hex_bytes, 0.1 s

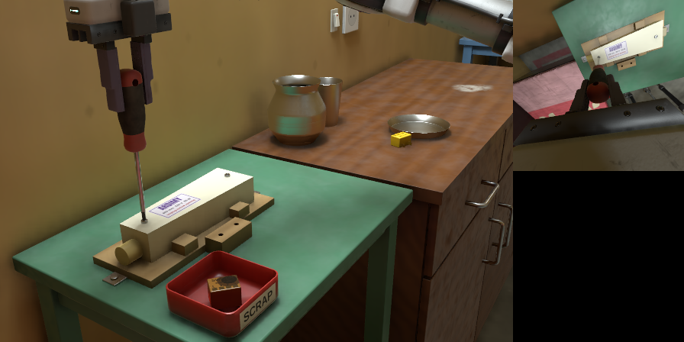R -157 170 646, 0 100 0, 66 0 75, 31. Base. Camera 1179, -1 39 92, 100 3 0

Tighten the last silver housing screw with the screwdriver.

80B7F17FB7FC7F5AB2CE2800800800
